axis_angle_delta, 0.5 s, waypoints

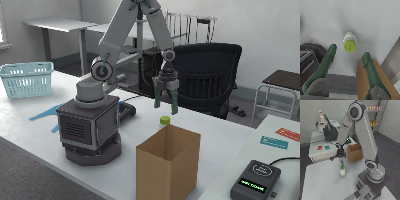R 259 137 186, -1 0 -100, 95 -32 -1, 72. Camera 618 -921 699, -34 85 -40, 92 38 1

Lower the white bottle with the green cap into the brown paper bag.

position: 0.0 0.0 -1.0; rotation: -0.02 0.00 1.00 5.0
